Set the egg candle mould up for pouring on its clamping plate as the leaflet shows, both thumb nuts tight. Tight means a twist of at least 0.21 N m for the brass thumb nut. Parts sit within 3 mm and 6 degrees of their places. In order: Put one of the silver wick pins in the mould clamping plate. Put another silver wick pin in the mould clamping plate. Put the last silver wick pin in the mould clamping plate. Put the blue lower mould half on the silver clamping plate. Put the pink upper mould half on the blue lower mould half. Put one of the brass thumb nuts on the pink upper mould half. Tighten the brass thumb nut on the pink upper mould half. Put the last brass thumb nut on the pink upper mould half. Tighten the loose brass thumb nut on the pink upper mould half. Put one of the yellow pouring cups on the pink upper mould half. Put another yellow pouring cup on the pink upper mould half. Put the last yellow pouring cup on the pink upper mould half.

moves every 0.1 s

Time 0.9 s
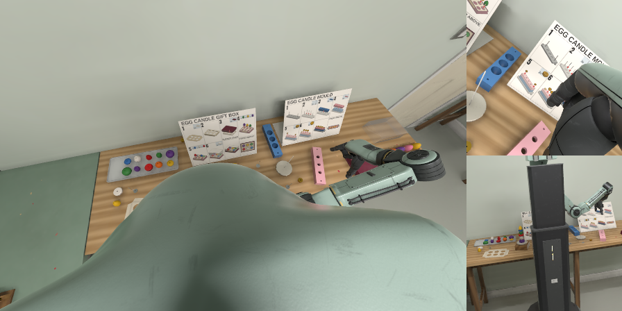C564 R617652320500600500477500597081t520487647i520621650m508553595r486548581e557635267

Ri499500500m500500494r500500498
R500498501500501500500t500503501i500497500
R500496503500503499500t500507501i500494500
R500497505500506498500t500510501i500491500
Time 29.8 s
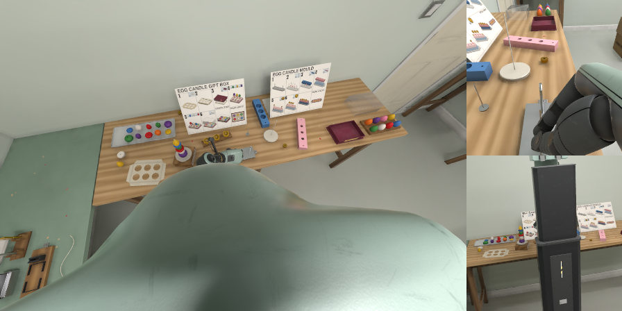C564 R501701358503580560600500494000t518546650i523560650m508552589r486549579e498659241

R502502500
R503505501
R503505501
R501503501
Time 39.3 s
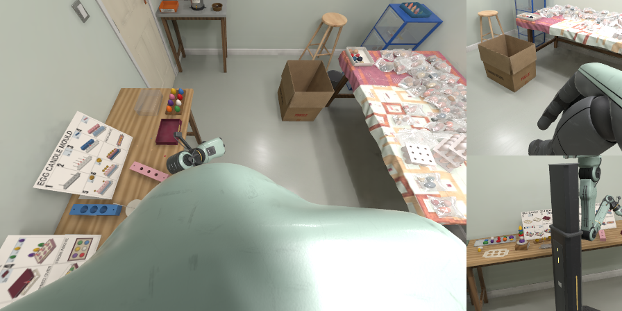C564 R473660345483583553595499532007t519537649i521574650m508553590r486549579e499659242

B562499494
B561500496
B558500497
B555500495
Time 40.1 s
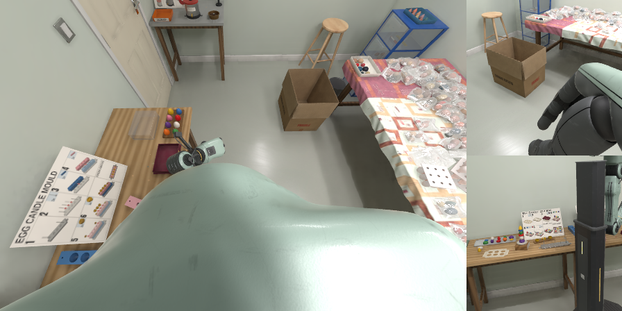C564 R473660345483583553595500532007t519537649i521574650m508553590r486549579e499659242

B529500497
B522500498
B515500499
B508500500
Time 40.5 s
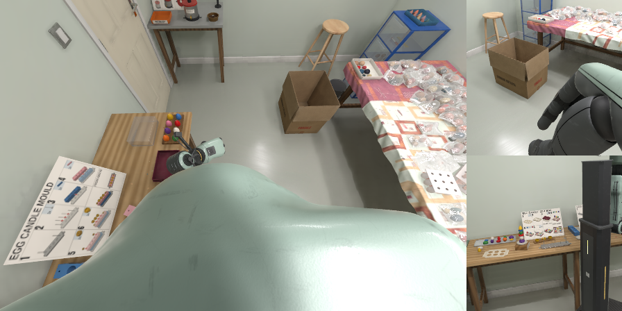C564 R473660345483583553595500532007t519537649i521574650m508553590r486549579e499659242

B502500501
B499500505
B499500510
B500500516
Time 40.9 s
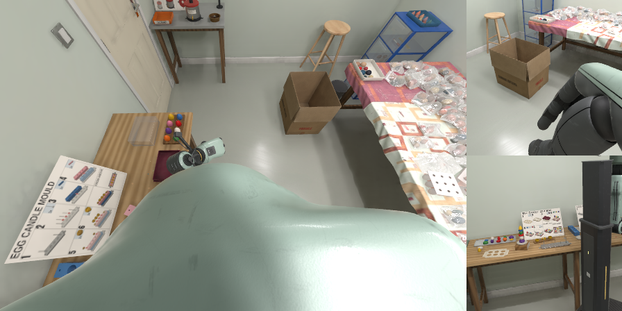C564 R473659345483583553595500532007t519537649i521574650m508553590r486549579e499659243

B500500520
B500500524
B500500528
B500500532
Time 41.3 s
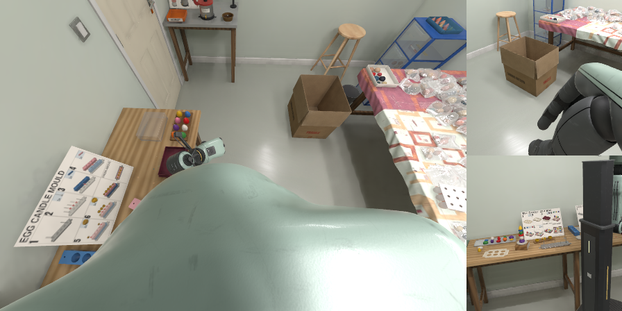C564 R473660345483583553595500532007t519537649i521574650m508553590r486549579e499659242

R499500500 B500500537
R499500500 B500500541
B500500544
B500500548
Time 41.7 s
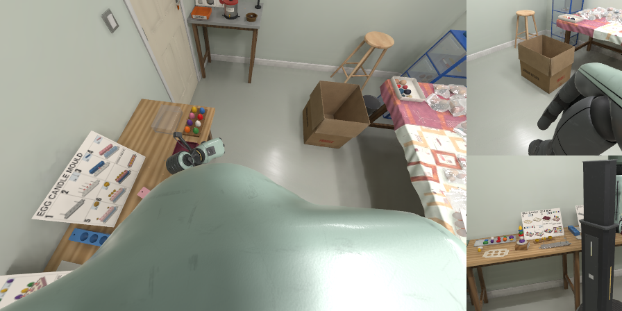C564 R472660345483583553595500532007t519537649i521574650m508553590r486549579e499659242

B500500551
B500500554
B500500557
B500500560
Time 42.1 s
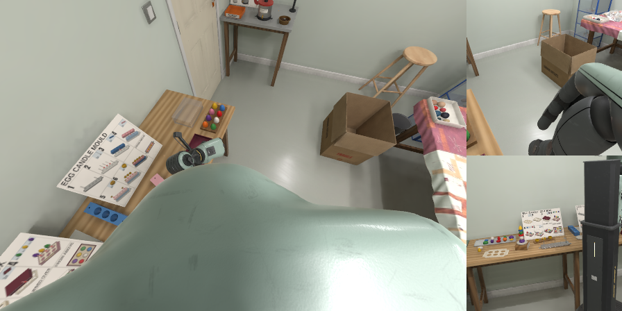C564 R472660345483583553595499532007t519537649i521574650m508553590r486549579e499659242

R499500500 B500500562
B500500564
B500500566
B500500567
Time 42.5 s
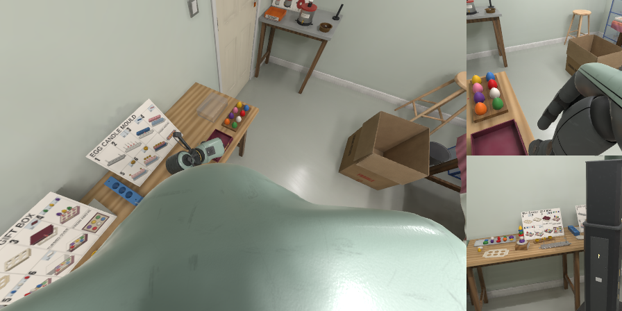C564 R472660345483583553595499532007t519537649i521574650m508553590r486549579e499659243

B500500569
B500500570
B500500569
B500500569
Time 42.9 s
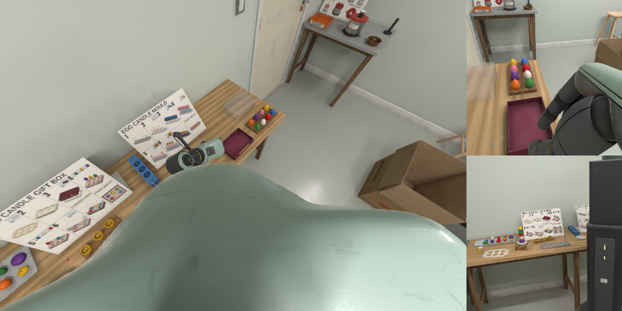C564 R472660345483583553595499532007t519537649i521574650m508553590r486549579e499659243

B500500570
B499500569
B499500568
B500500567
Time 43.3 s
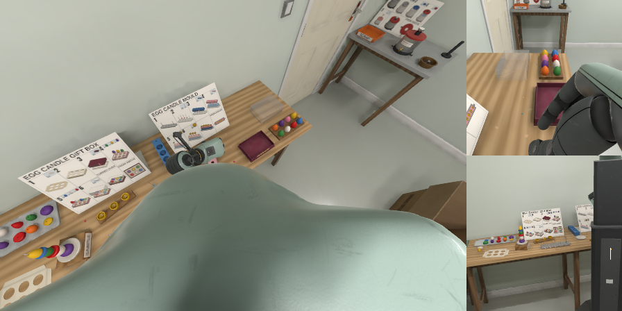C564 R472660345483583553595499532007t519537649i521574650m508553590r486549579e499659243

B501500566
B500500564
B500500562
B500500559
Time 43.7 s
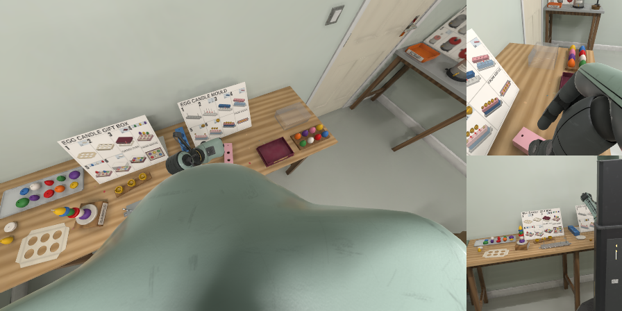C564 R472660345483583553595499532007t519537649i521574650m508553590r486549579e499659242

B500500557
B500500554
B500500551
B500500548
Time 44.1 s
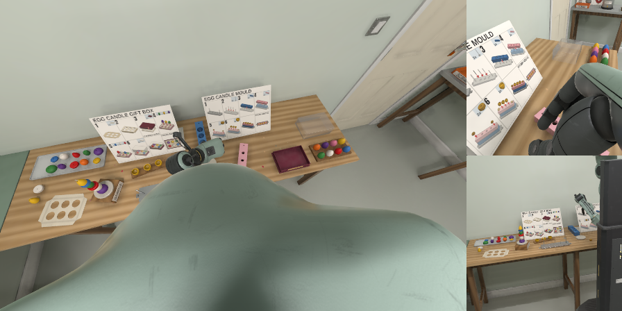C564 R472660345483583553595499532007t519537649i521574650m508553590r486549579e499659243

R501500500 B500500544
B500500540
B500500536
B500500532
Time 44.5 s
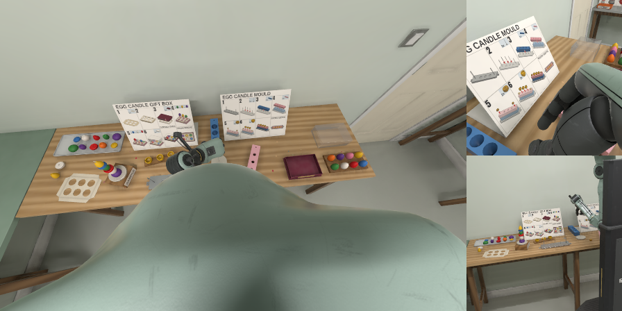C564 R472660345483583553595499532007t519537649i521574650m508553590r486549579e499659243

B500500528
B500500523
B500500519
B500500514
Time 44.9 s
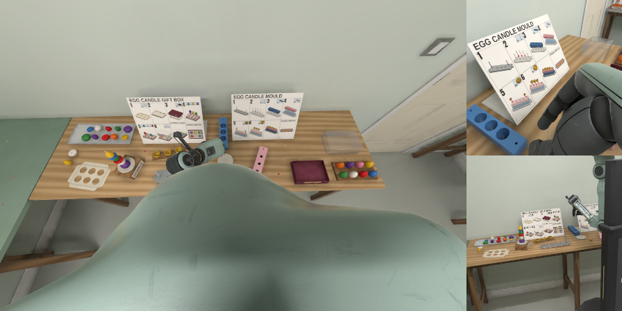C564 R472660345483583553595499532007t519537649i521574650m508553590r486549579e499659243

R501500500 B500500509
B500500505
hold
hold
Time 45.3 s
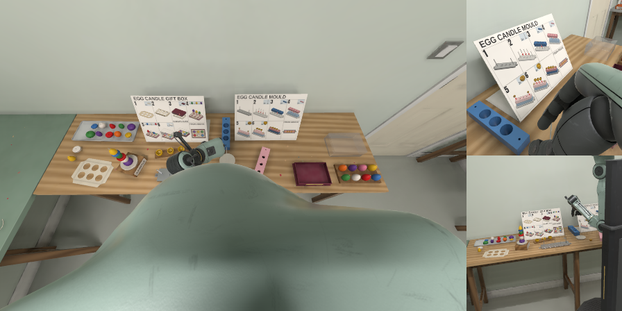C564 R473660345483583553595499532007t519537649i521574650m508553590r486549579e499659242

R499501500
R495506499500498500500
R491513498500497500500
R485521497500495500500
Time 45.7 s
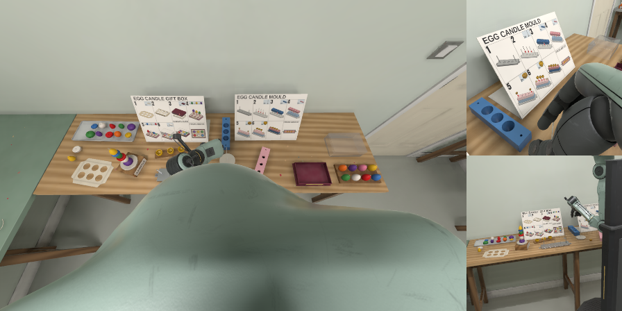C564 R471662345482583553594499534007t519537649i521574650m508553590r486549579e500658241

R480529497500493500500
R478537498500490501500
R478543500500489501500
R484546506501489501500
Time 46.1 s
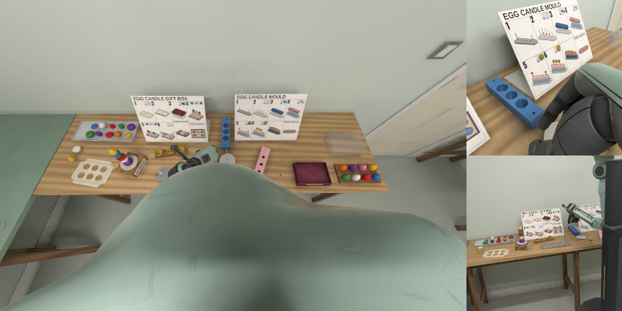C564 R461678344475583550589500546007t519537649i521574650m508553590r486549579e505658237

R491546512501489501500
R496539516500491501500
R498529518500495501500
R497519516501497500500
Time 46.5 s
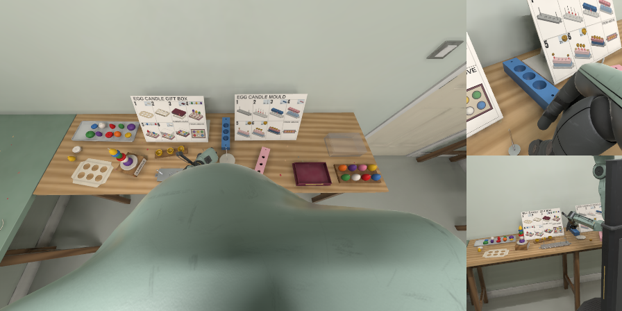C564 R457696350468583546582500557007t519537649i521574650m508553590r486549579e504658235

R496512512501499500500
R498505506
R500501502
hold
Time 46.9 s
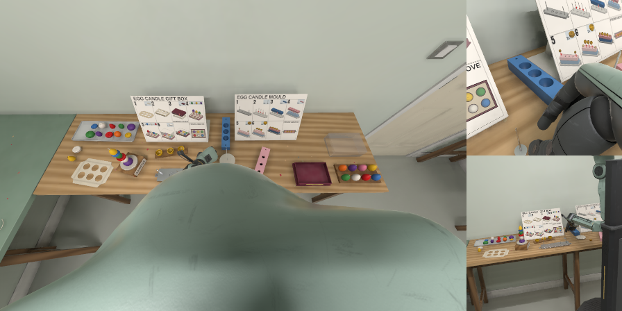C564 R456699354467582546582500558007t519537649i521574650m508553590r486549579e503658237

hold
R499504507
R497508514
R495512519
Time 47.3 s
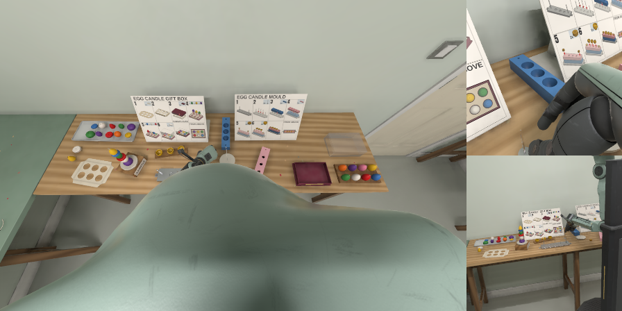C564 R456701358467582546582500558007t519537649i521574650m508553590r486549579e501658239

R493515520
R493512516
R494507510
R497503504
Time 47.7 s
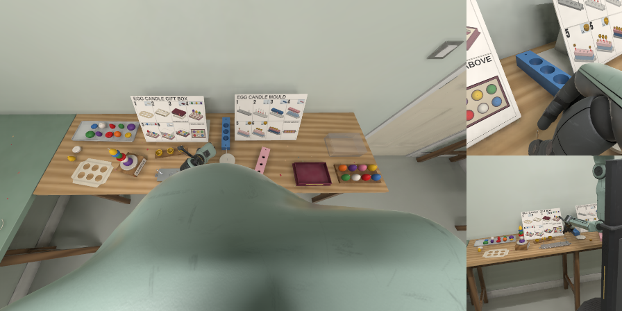C564 R453706364467582546582500558007t519537649i521574650m508553590r486549579e497659245

R499501501500499500500
hold
Rt500504500i500498500
Rt500505500i500497501
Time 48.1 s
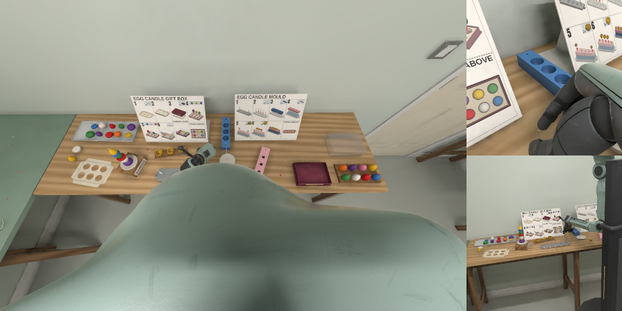C564 R453706364467582546581500559005t519539649i521573650m508553590r486549579e497659245

Rt500505500
Rt500505500i500496500
Rt500504500i501493500
Rt500504500
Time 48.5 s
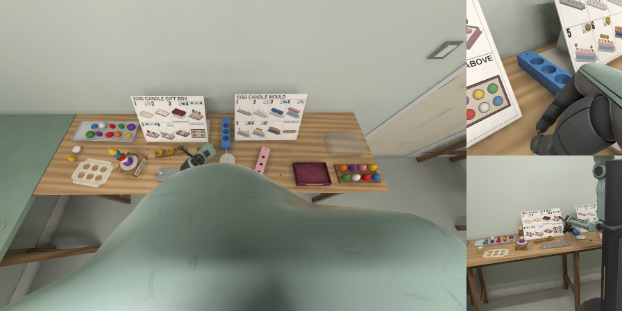C564 R453706364467582546581500559000t519545649i522568651m508553590r486549579e497659245

Rt500504500i501494500
Rt500505500i501495499
Rt500502499
Rm500500498r500500498
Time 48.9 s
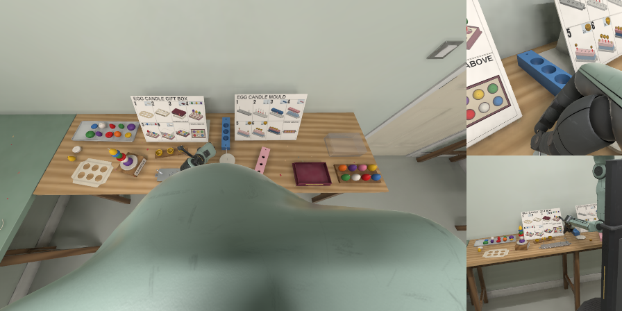C564 R453706364467582546581500559000t519546649i522565651m508553590r486549579e497659245

R500499500m500500497
R500496500t501503499m500500496r500500497
R500493500
R500490500
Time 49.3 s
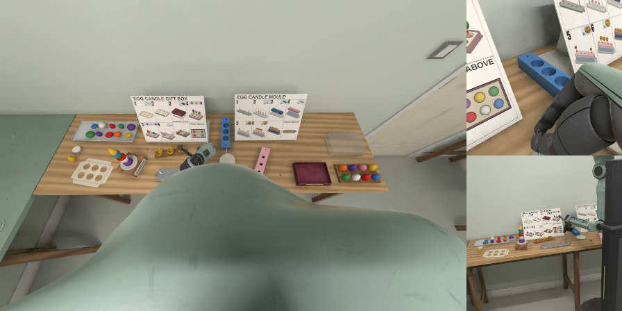C564 R453704364467582546581500558000t520546649i522565651m508553586r486549576e497659245

R500488500
R500486500
R500488500
hold
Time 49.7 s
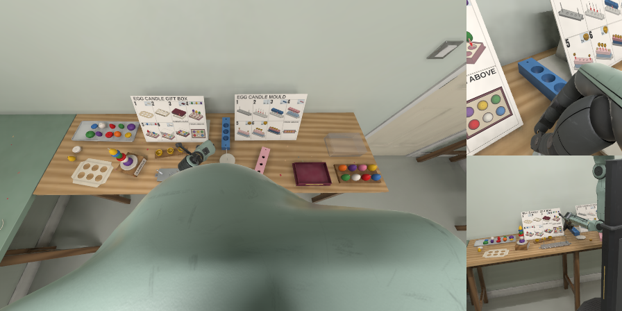C564 R453699364467582546581500558000t520546649i522565651m508553585r486549576e497659245

hold
hold
hold
R498493499500499500500
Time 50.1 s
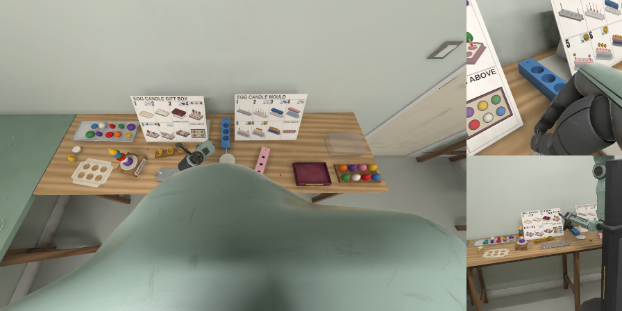C564 R453699364467582546581500559000t520546649i522565651m508553585r486549576e497659245

R496486498500497500500
R492485496500493500500
R487487493500490500500
R483487491500487500500
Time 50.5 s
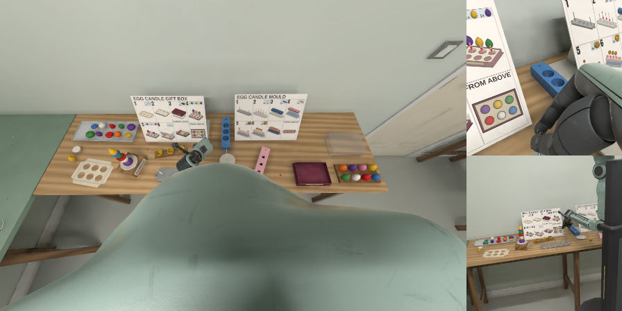C564 R448692361462582542573500568000t520546649i522565651m508553585r486549576e497659244

R481488490500484500500
R479489489500483501500
R478490489500482501500
R479492489500482500500
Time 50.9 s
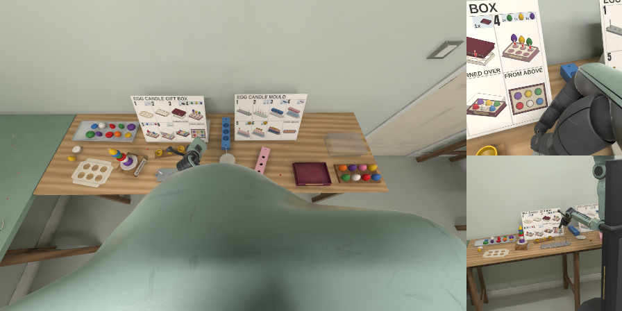C564 R438687356452582530553500585000t520546649i522565651m508553585r486549576e499659241

R479492489500482501500
R479493489500482501500
R479493489500482501500
R478494489500482501500
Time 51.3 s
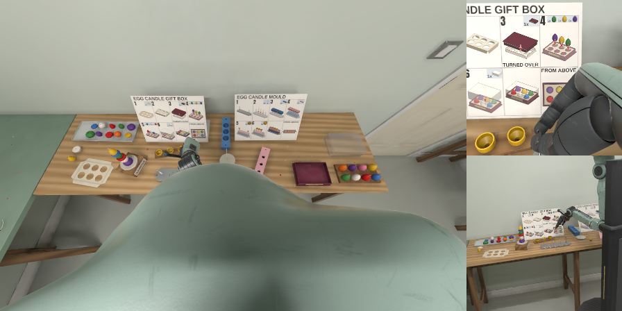C564 R428684350445582516529500596000t520546649i522565651m508553585r486549576e500658240

R478494489500482501500
R479495489500482501500
R479496489499482501500
R479497488499482500500
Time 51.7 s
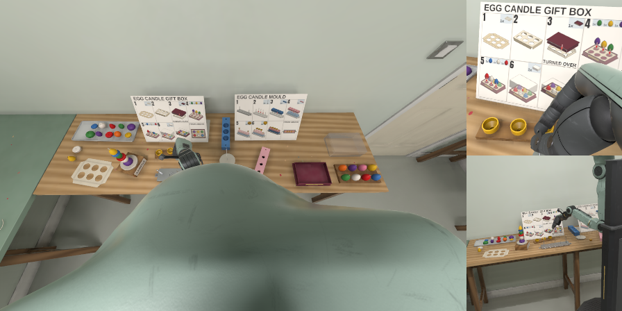C564 R418682345443582501501500600000t520546649i522565651m508553585r486549576e498659242

R480497488500482500500
R480498487500482501500
R481500486499483501500
R483501485499483501500
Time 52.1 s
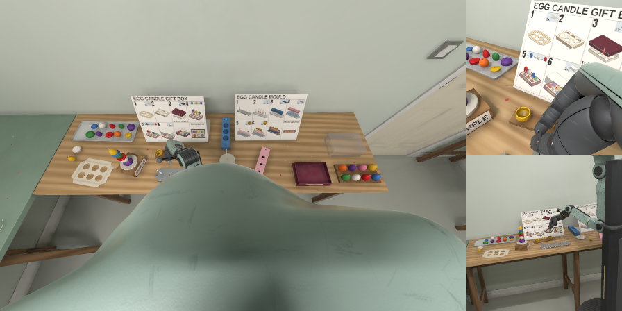C564 R410682338444582486475500597000t520546649i522565651m508553585r486549576e496659246

R485504485499482500500
R489508485500484500500
R493511485500486500500
R497516486499489499500
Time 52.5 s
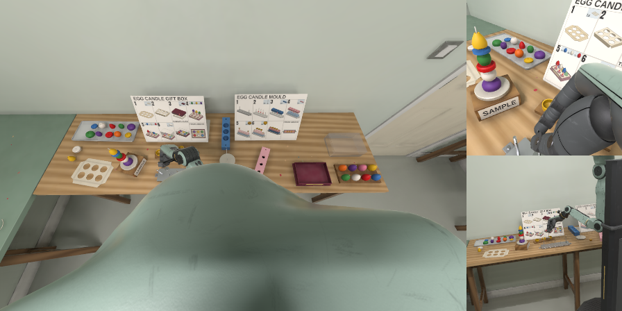C564 R406686331450582473453500588000t520546649i522565651m508553585r486549576e495659248

R499519490500492500500
R500519494500496500500
R501515497
R501508499
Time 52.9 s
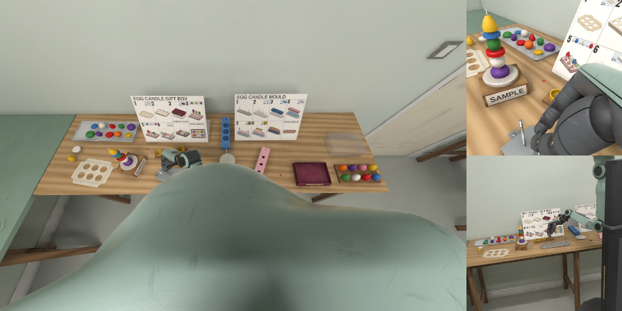C564 R406693328452582470449500586000t520546649i522565651m508553585r486549576e495659247

R500502500500500500500
R500500500
hold
R500501500
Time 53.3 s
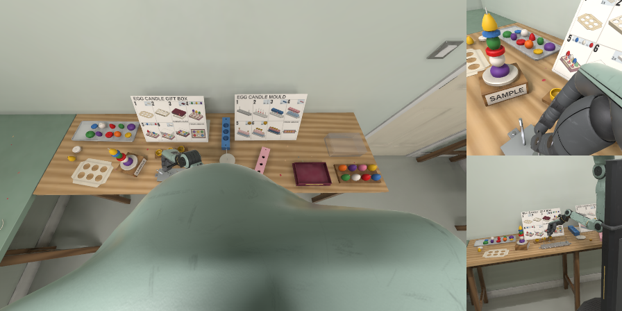C564 R406693328452582471448500586000t520546649i522565651m508553585r486549576e495659247

R501507501
R501514502
R501517502
R501515502
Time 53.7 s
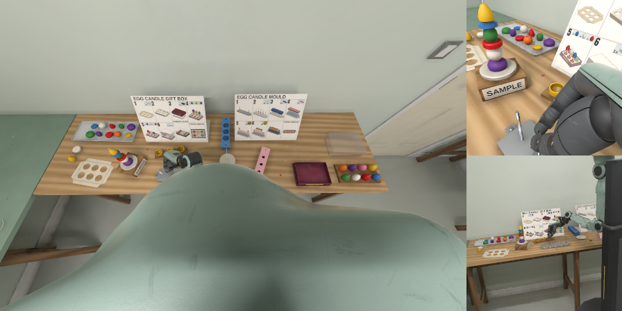C564 R406699329452582470448500586000t520546649i522565651m508553585r486549576e495659247

R501509501
hold
hold
hold
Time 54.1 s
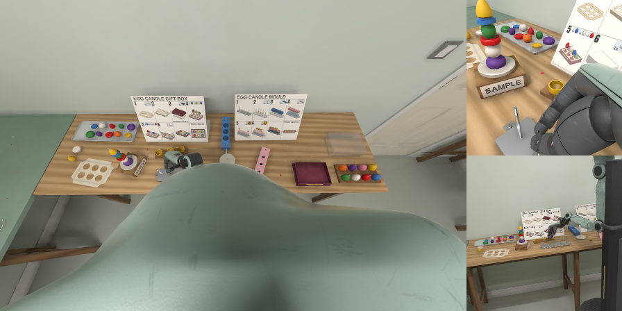C564 R406701329452582471448500586000t520546649i522565651m508553585r486549576e495659247

hold
R500503499
R500505499
R500504499
